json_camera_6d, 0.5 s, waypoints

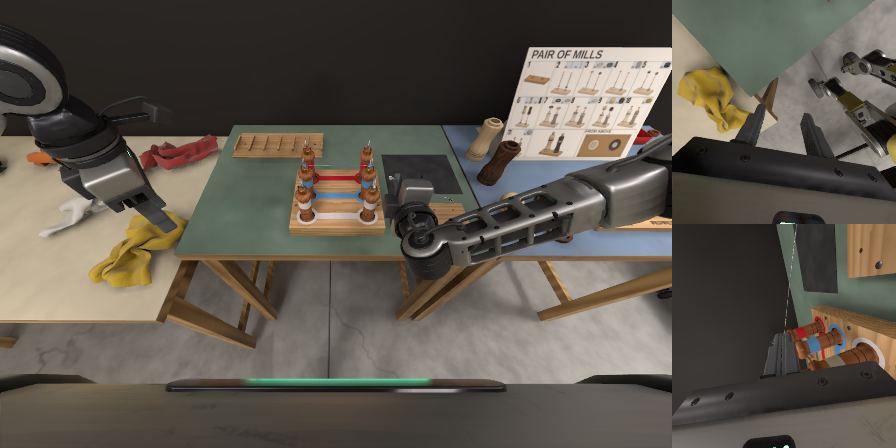R 136 -95 484, 2 -66 75, -3 75 66, 0. L -290 -18 371, 0 57 82, 64 63 -44, 50. Base. Head 0 55. Camera 489, 0 -57 -82
{"right": {"position": [0.136, -0.095, 0.484], "rotation": [0.999, 0.035, 0.002, -0.028, 0.751, 0.660], "gripper": 0.000}, "left": {"position": [-0.290, -0.018, 0.371], "rotation": [0.765, -0.526, 0.371, 0.644, 0.627, -0.439], "gripper": 0.050}, "base": [0.000, 0.000, 0.000], "head": [0.000, 0.959]}

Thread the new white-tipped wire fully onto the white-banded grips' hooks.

{"right": {"position": [0.109, -0.095, 0.487], "rotation": [1.000, 0.006, 0.016, -0.016, 0.667, 0.745], "gripper": 0.000}, "left": {"position": [-0.290, -0.018, 0.371], "rotation": [0.764, -0.527, 0.373, 0.645, 0.626, -0.437], "gripper": 0.050}, "base": [0.000, 0.000, 0.000], "head": [0.000, 0.958]}
